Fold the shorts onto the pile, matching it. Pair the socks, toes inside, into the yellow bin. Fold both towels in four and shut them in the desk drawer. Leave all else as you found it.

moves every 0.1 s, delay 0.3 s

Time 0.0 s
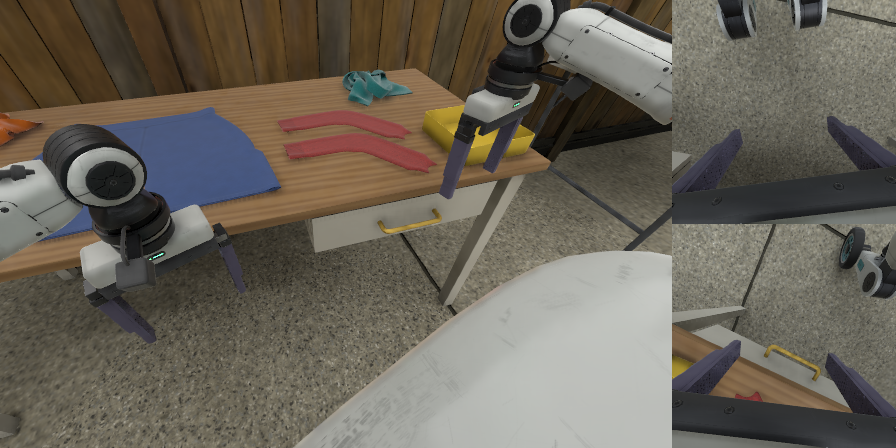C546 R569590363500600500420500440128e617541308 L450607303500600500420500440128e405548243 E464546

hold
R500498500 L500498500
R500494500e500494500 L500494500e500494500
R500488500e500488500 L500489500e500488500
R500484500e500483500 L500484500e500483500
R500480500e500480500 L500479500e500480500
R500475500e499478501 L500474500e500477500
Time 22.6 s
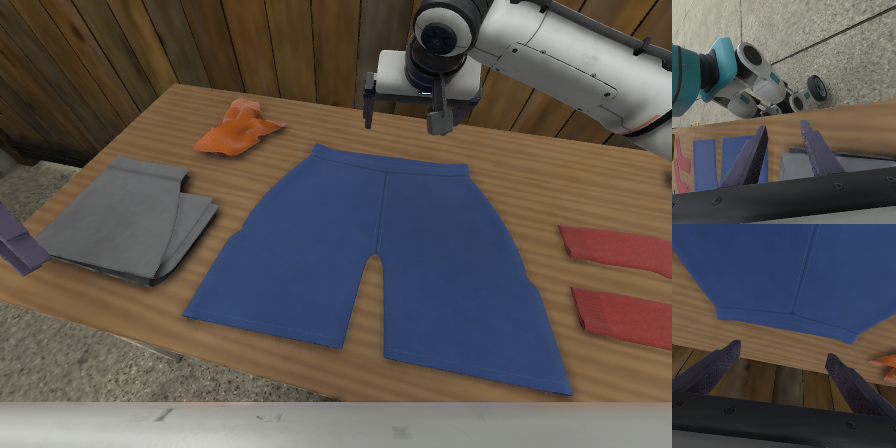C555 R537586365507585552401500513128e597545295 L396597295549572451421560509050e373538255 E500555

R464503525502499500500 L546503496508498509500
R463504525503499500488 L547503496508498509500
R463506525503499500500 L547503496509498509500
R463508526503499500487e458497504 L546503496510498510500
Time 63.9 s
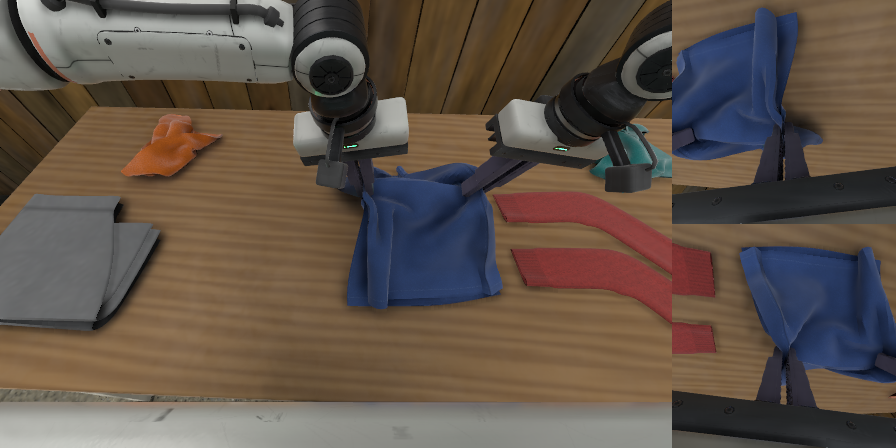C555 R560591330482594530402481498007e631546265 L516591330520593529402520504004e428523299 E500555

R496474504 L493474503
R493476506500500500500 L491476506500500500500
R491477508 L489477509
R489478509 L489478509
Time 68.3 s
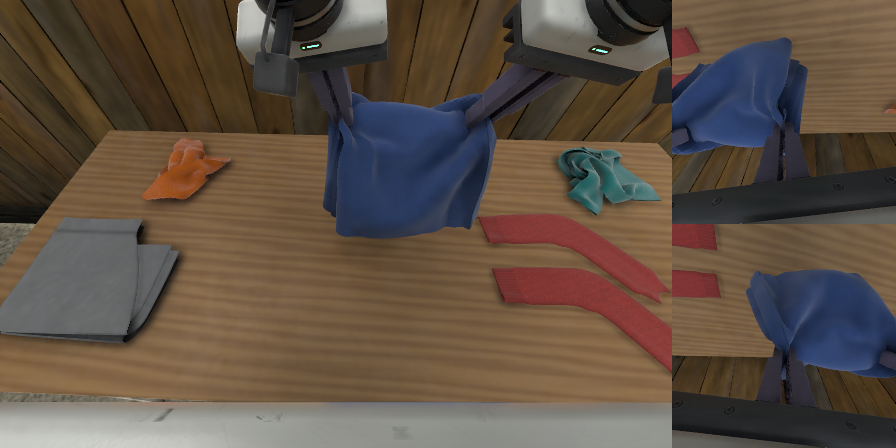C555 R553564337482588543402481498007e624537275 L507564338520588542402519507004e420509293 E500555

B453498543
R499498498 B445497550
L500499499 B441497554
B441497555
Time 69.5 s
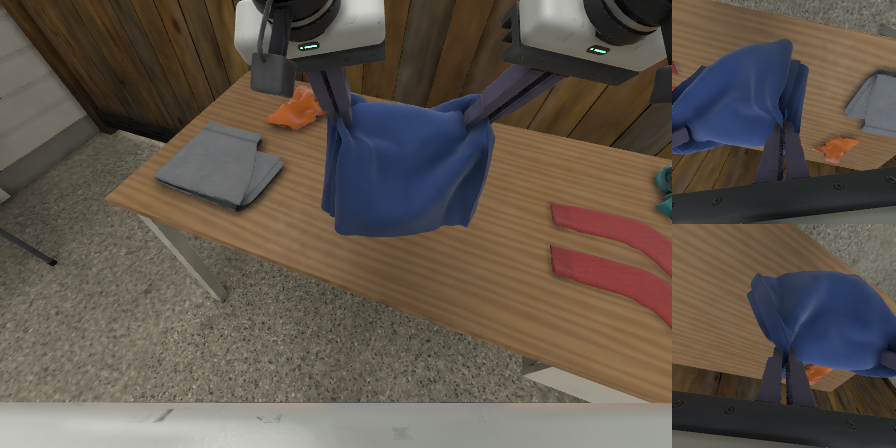C555 R553563337482588544402481498007e624537276 L507563338520588543402519508004e420510294 E500554

B500500526
R499499500 L498499499 B500500535
B500500543
B499500550
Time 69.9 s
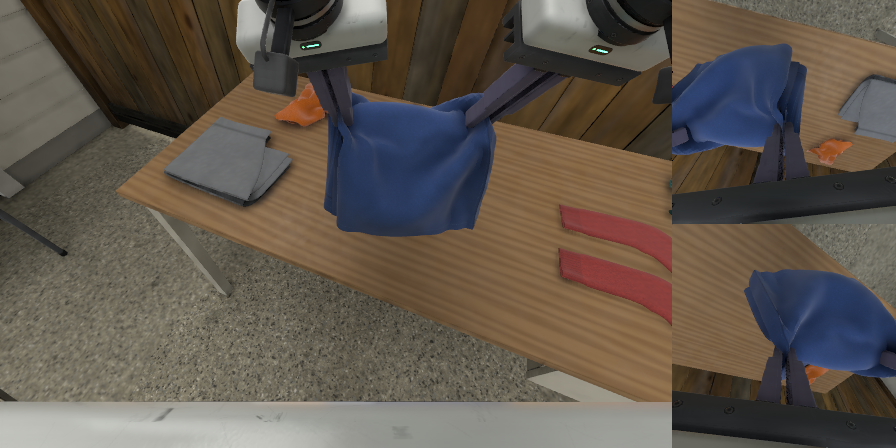C555 R553564337482588543402480498007e624537275 L507564338520588542402519507004e420509293 E500555

R499499500 L499500500500499500500 B499501556
B500500562
B500500567
B500500572
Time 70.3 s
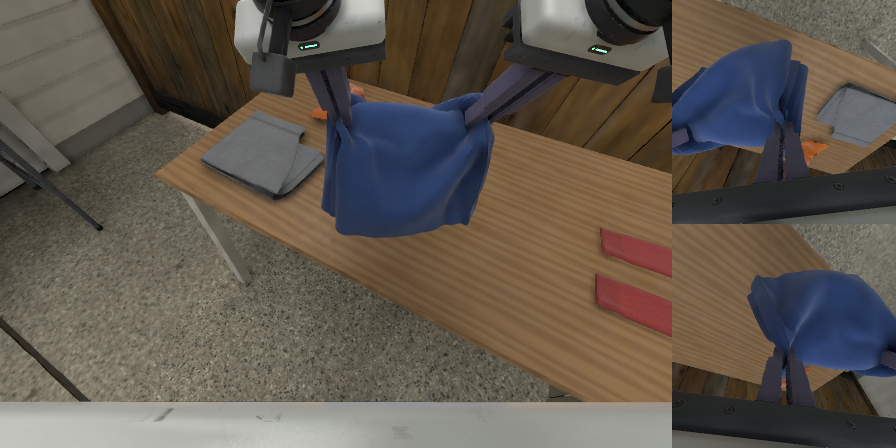C555 R553564337482588543402480498007e624537275 L506564338520588542402519507004e419510293 E500555

B500500575
R499499499 L499499499 B500500577
B500500579
B500500580
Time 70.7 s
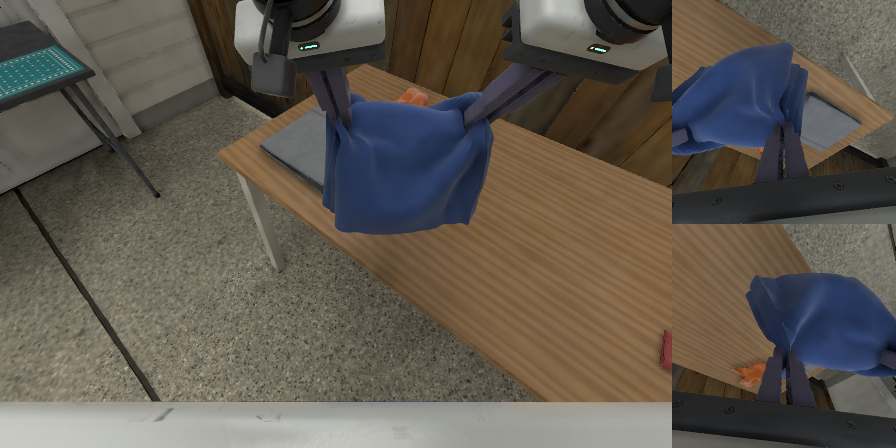C555 R552564337482588543402480498007e624537275 L506564338520588542402519507004e419510293 E500555

B500500579
B500500577
B500500575
B500500572
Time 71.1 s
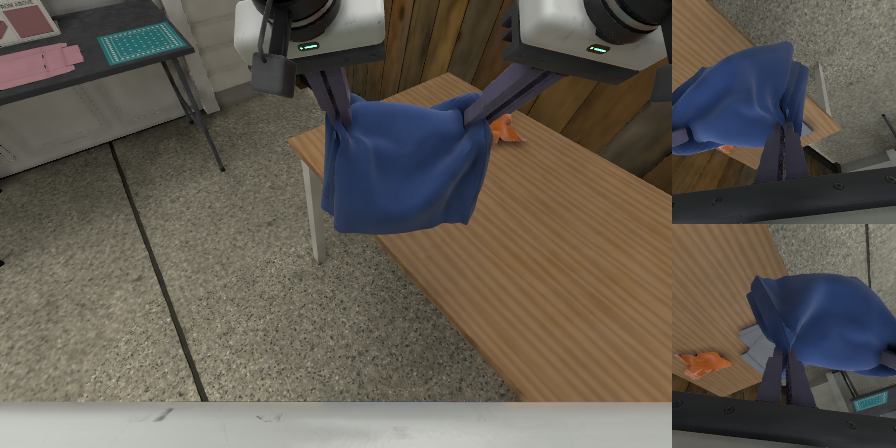C555 R552564337482588543402481498007e624537275 L506564338520588542402519507004e419510293 E500555

B500500568
B500500563
B500500557
B500500551
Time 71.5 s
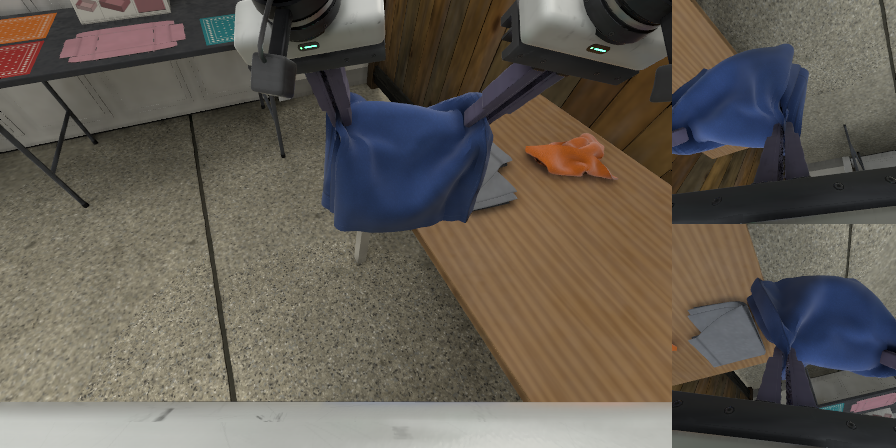C555 R552564337482588543402481498007e624537275 L506564338520588543402519507004e419510293 E500555

B500500543
L501499500 B500500535
R501500500 B500500528
B500500520
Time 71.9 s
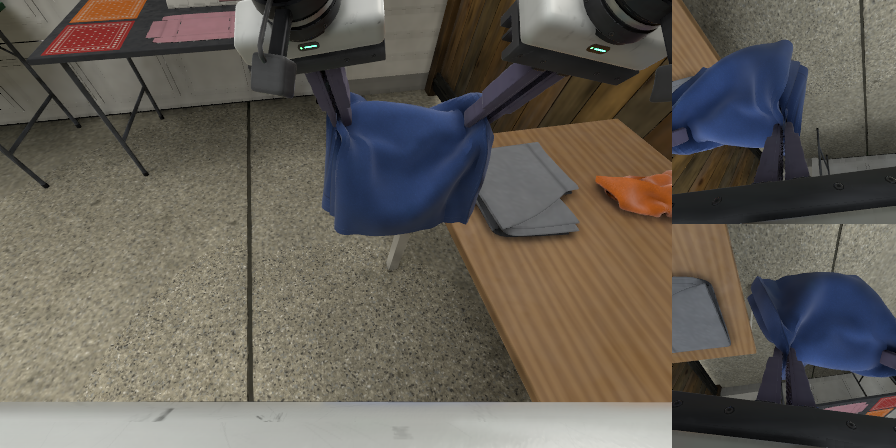C555 R552564337482588543402481498006e624537275 L506564338520588542402519507004e419510293 E500555

B500500510
R502499499 L501500500 B501500503
B506500500
B513500499
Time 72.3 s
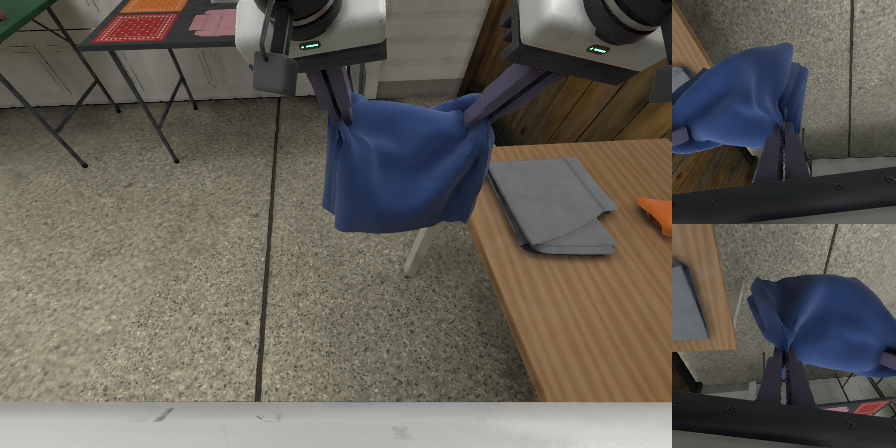C555 R553564337482588543402481498006e624537275 L507564338520588542402519507004e420510293 E500555

B521500500
B527500500
B534500500
L500500500500500500500 B540500500
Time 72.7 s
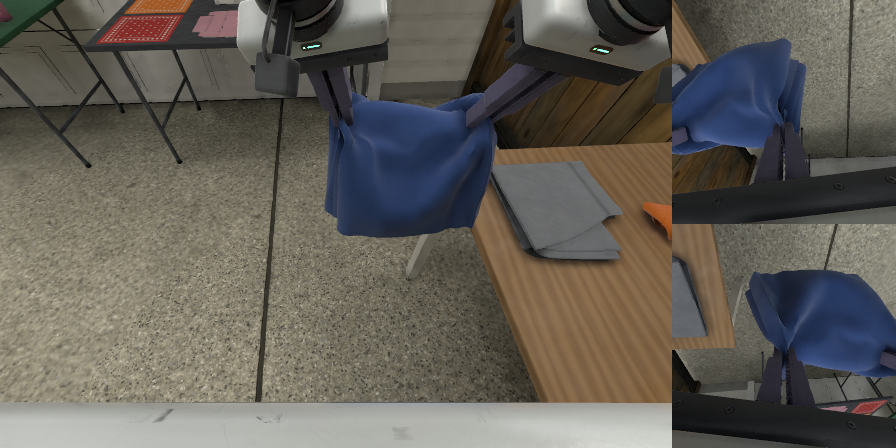C555 R553563337482588544402480498006e624537275 L507563338520588543402519507004e420510294 E500555

B546500500
B551500500
B555500500
B559500499
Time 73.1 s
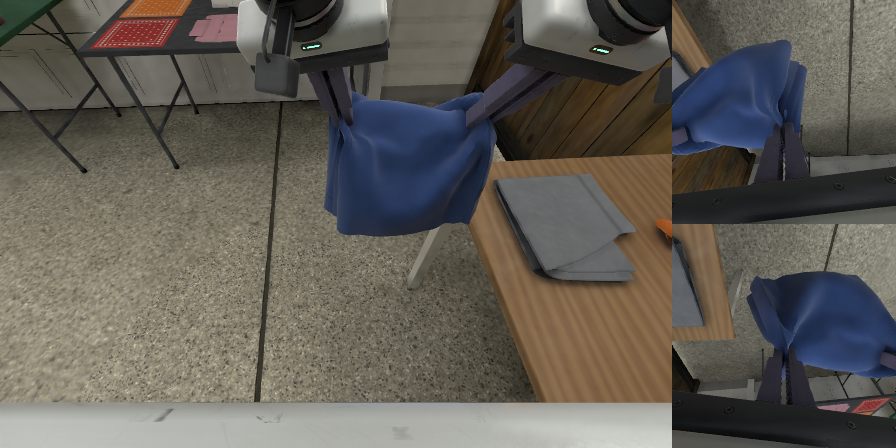C555 R553563337482588544402480498006e624537275 L507564338520588543402519507004e420510294 E500555

B563500499
B566500500
B568500500
B569500500
